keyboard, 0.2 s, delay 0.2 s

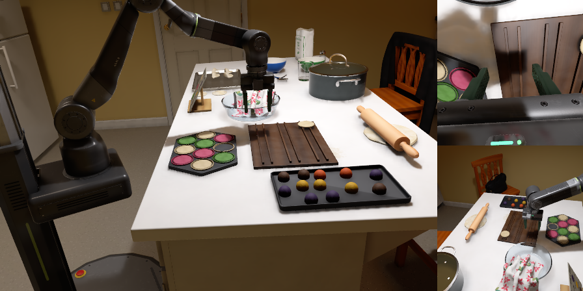R 106 406 1156, -1 100 0, 100 1 -2, 69. Base. Camera 503, -3 42 91, 100 7 0

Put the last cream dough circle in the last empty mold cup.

> d46 f5 w3
